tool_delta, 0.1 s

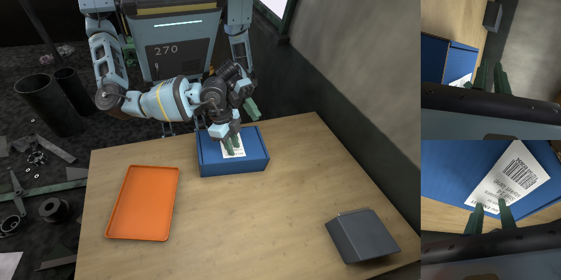R 93 533 390, 35 91 -23, 53 1 85, 28. L 171 478 490, 46 25 -85, 10 -97 -24, 13. Base. Camera 1483, 2 78 62, 100 -3 0

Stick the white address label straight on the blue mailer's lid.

R502500505500501500500 L527524523504506498500 B500500500
